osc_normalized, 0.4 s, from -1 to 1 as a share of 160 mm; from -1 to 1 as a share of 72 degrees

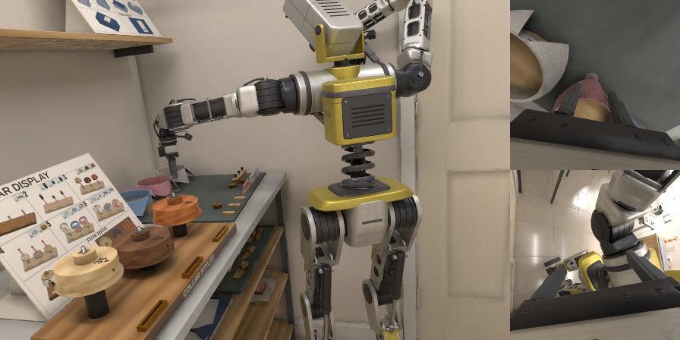R 176 -161 393, -72 -24 -64, -69 19 70, 110. L 460 551 82, -1 0 -100, -98 -17 1, 50. Base. Camera -1099 444 467, 96 -13 -26, -17 -98 -11

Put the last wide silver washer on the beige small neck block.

[0.000, 0.000, 0.000, 0.000, 0.000, 0.000, -1.00, 0.014, -0.013, -0.027, 0.000, 0.000, 0.000, 0.10, 0.000, 0.000, 0.000]
